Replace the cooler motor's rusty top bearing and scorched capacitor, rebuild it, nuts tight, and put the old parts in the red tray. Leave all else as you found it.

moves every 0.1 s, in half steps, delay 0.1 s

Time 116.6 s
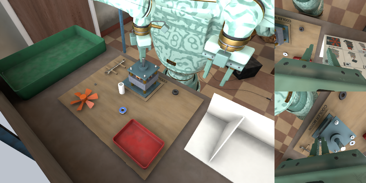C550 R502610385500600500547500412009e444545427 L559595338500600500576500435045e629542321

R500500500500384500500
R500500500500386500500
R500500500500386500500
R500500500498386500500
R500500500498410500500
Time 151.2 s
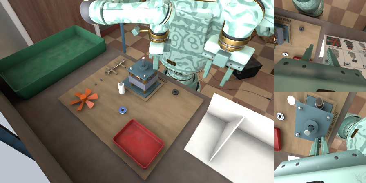C550 R516611373500600500520500598009e455567409 L559596338500600500576500435045e629542321

R500500500500452500500
R500498500500410500500
R500498500500390500500
R500498500500386500500
R500498500498386500500
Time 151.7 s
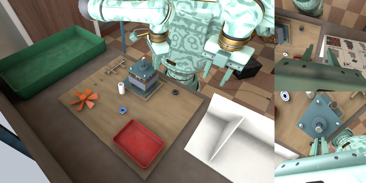C550 R516611373500600501456500590009e454561410 L559596338500600500576500435045e629542321

R500498500498386500500
R500498500498386500500e502480502
R500498500498386500500
R500498500500384500500
R500498500500386500500
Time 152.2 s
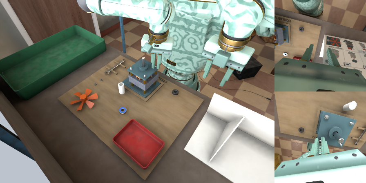C550 R516611373500600500400500494009e454554411 L559596338500600500576500435045e629542321

R500498500498386500500
R500498500498386500500
R500498500500386500500
R500498500500386502500
R500498500500386502500
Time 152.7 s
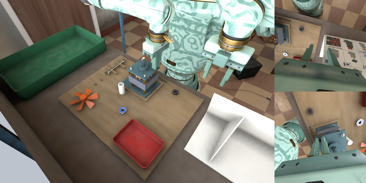C550 R516610373500600500447501415009e455548412 L559596338500600500576500435045e629542321

R500498500500386500500
R500498500500384500500
R500498500500384500500
R500498500498386500500
R500498500498386500500
